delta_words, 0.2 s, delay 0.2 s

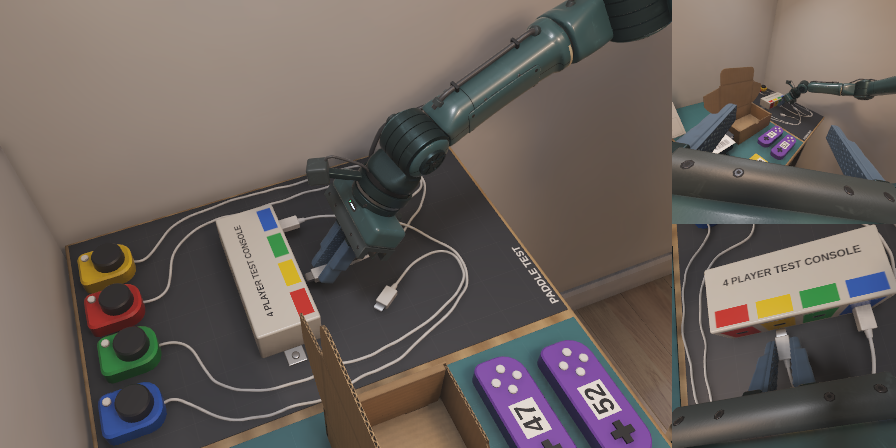R -37 674 503, -51 83 -20, -36 0 93, 16. L 461 358 76, -79 12 61, 61 -1 79, 110. Base. Camera 711, -3 76 65, 100 4 0

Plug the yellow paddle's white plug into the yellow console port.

R left 12 up 1 near 5 tipaway 0 close 16 L right 0 B500500500
